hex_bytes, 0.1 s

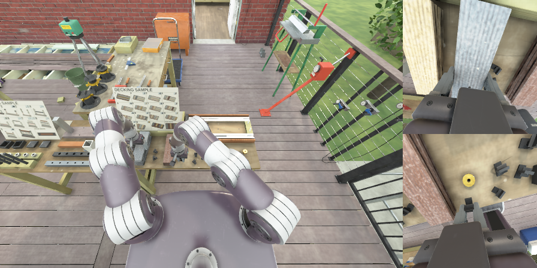R -124 846 395, -1 100 1, 99 1 -12, 19. L -397 832 474, 0 100 0, 100 0 -2, 68. Base. Head 0 55. Camera 903, 0 82 57, 100 0 0

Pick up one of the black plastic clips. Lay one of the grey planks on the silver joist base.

8578D579F803801746FFF7F08FF7D480080080063D800800800800800
